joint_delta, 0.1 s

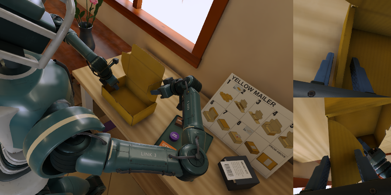R joints 80 44 -77 88 -64 66 -55, 520 -99 173, 1 69 -72, -100 -1 -3, 45. L joints 79 42 -100 120 -136 76 -92, 454 134 38, 48 0 -88, 1 -100 1, 31. Torso joints 359. Base. Camera -23 -463 773, 56 42 -71, 73 -66 18

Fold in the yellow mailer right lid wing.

R494535508515509516478504 L541514555532604559538500 B500500500
